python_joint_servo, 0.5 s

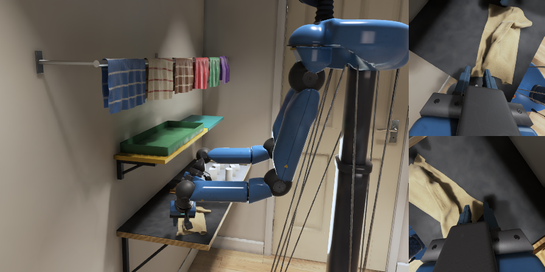R joints -11 12 76 21 -67 -59, 571 -51 815, 30 39 -87, 89 -45 11, 30. L joints 10 5 83 35 -79 -83, 519 169 817, 26 -53 -81, -93 -37 -6, 32. Torso joints 738. Base. Camera 106 1441 1468, 24 -95 -22, -97 -25 2
right.servo_j([-0.185, 0.215, 1.327, 0.361, -1.164, -1.024])
right.gripper.move(0.030)
left.servo_j([0.183, 0.093, 1.448, 0.612, -1.385, -1.455])
left.gripper.move(0.032)
torso.move(0.738)
base.move(0.000, 0.000, 0.000)

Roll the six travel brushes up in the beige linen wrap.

right.servo_j([-0.178, 0.307, 1.162, 0.401, -1.124, -0.910])
left.servo_j([0.189, 0.110, 1.355, 0.691, -1.289, -1.396])
